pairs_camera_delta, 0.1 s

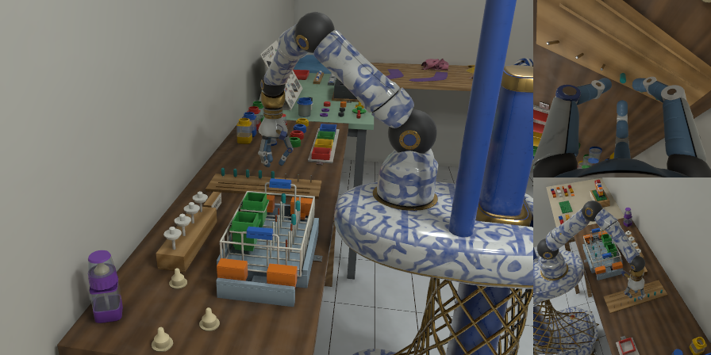R 21 -54 1609, 1 92 40, -98 -7 18, 36, tips 0 -26 146, 22 13 146, -22 13 147. Base. Camera 686, -1 -91 -41

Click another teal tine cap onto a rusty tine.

position x=+1 y=+9 z=+4 rotation rx=+0.4 ry=-0.1 rz=+0.3 grip=+1 thumb thumb_x=+0 thumb_y=+0 thumb_z=+0 index index_x=+0 index_y=+0 index_z=+0 middle middle_x=+0 middle_y=+0 middle_z=+0 | base forward=+0 left=+0 turn_left=+0.0
